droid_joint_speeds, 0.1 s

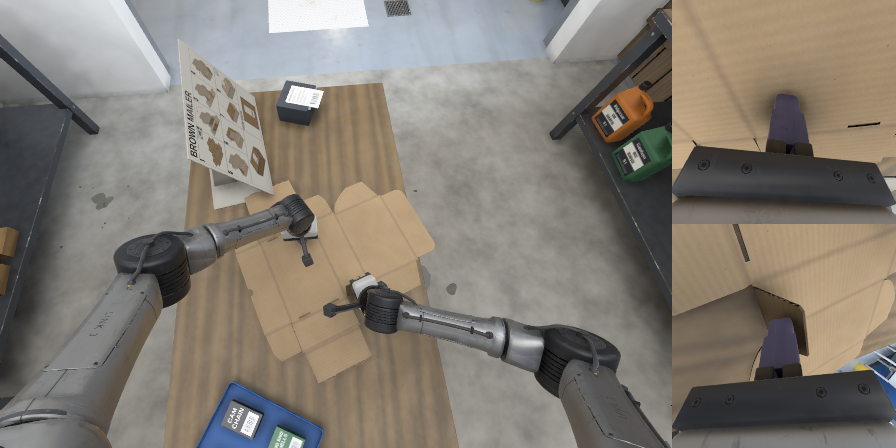R joints 31 30 -86 104 9 -62 149, 368 -50 867, 42 23 -88, 78 42 47, 0. L joints 50 17 -92 59 61 -60 59, 518 121 815, 0 0 -100, -14 99 0, 0. Torso joints 544. Base. Head 3 68. Camera 218 4 1668, 38 2 -93, 6 -100 0

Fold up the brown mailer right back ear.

[0.28, -0.36, 0.02, -0.68, 0.99, -0.07, -0.48, 1.00, 0.00, 0.00, 0.00, 0.00, 0.00, 0.00, 0.00, 1.00, 0.000, 0.000, 0.000, 0.00, 0.00, 0.00]
